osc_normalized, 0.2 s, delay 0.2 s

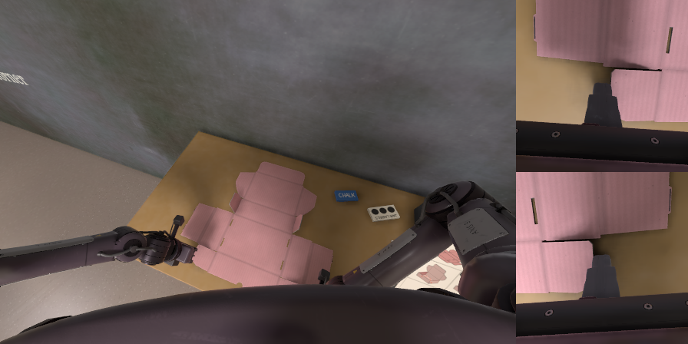R 175 -148 25, 29 -2 -96, -38 -92 -9, 0. L 340 218 26, 21 -20 -96, -43 -90 9, 0. Base. Camera 124 -3 804, 57 -4 -82, -7 -100 0

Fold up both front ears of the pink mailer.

[0.004, -0.013, 0.036, 0.089, -0.083, -0.026, 0.99, -0.013, -0.004, 0.043, -0.126, 0.033, 0.023, 1.00, 0.000, 0.000, 0.000]
